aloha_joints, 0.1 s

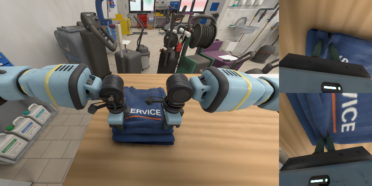R joints 124 35 -94 117 93 -86 -8, 433 -117 49, -3 1 -100, 100 -1 -3, 11. L joints 131 28 -103 113 -84 79 -7, 437 83 44, -2 0 -100, 100 -1 -2, 25. Torso joints 350. Base. Head 0 42. Camera 217 0 437, 74 0 -67, 0 -100 0
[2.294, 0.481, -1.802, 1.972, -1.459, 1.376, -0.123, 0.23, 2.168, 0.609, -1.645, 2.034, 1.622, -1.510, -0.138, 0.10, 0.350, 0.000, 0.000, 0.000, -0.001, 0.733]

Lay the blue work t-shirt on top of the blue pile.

[2.294, 0.491, -1.801, 2.025, -1.469, 1.373, -0.079, 0.58, 2.165, 0.620, -1.644, 2.086, 1.616, -1.509, -0.095, 0.46, 0.349, 0.000, 0.000, 0.000, -0.002, 0.734]
